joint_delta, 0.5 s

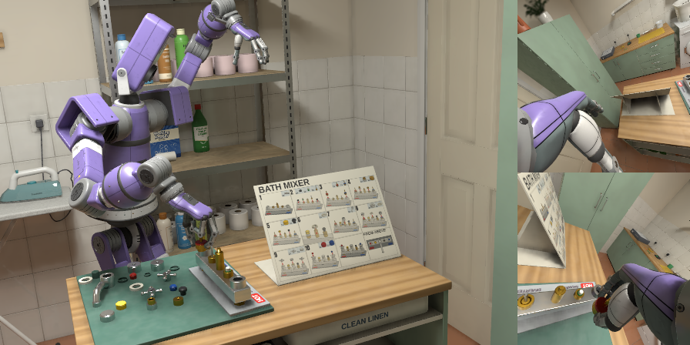R joints 55 38 -15 77 49 -79 -12, 584 -336 185, 0 0 -100, 96 28 0, 24, tips 15 27 124, 23 66 125, 6 66 125, -10 43 55. L joints 16 133 35 95 126 -83 28, 353 281 614, 0 0 -100, -100 0 0, 96, tips 15 12 123, 21 -106 124, 4 -106 125, -13 -107 122. Torso joints 525. Base. Camera 1489 -1386 704, -54 80 -24, 84 54 -7

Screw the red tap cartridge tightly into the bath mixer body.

R497503502506502498502485t501511498i499495499m500495498r500500500 L504500501503501498502500 B546522500
